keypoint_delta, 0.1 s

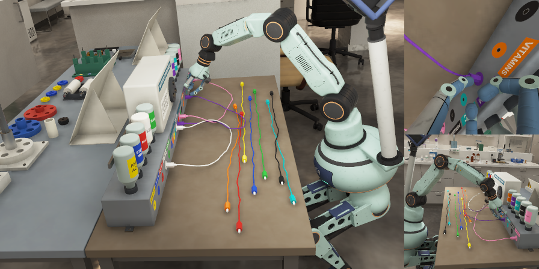R -113 700 1738, -44 90 4, -89 -45 7, 12, tips 0 -4 148, 16 10 109, -17 9 108. Base. Camera 767, -4 47 88, 100 9 0

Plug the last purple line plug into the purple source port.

R513499498506505499482490501t500529478i500500500m500500500 B501500501
